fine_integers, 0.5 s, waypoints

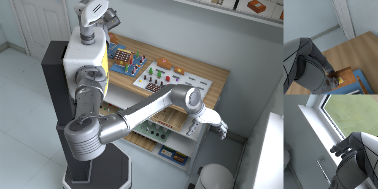R 543 -441 496, 0 0 -100, 100 0 0, 104, tips 9 -10 133, 25 112 135, 7 113 135, -11 113 131. L 8 940 162, 4 20 -98, 91 -42 -5, 0, tips 17 -39 134, 19 -57 136, 7 -48 68, -11 -47 60. Base. Camera 251 -1039 1265, 5 72 -69, 100 -3 4
54340,-44137,49630,-22202,-22200,18,10370,877,-991,13309,2489,11226,13492,652,11269,13534,-1137,11309,13134,836,93981,16213,-25225,-16027,-2045,0,1664,-3880,13380,1869,-5699,13568,703,-4842,6810,-1108,-4712,6022,0,0,0

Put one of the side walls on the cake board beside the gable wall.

54326,-44220,49630,-22208,-22190,5,10370,878,-985,13311,2491,11222,13493,654,11266,13535,-1140,11305,13136,836,93981,15413,-25159,-15960,-2064,57,1719,-4938,13040,1971,-4672,13194,703,-4843,6800,-1107,-4719,6024,3,-20,-11
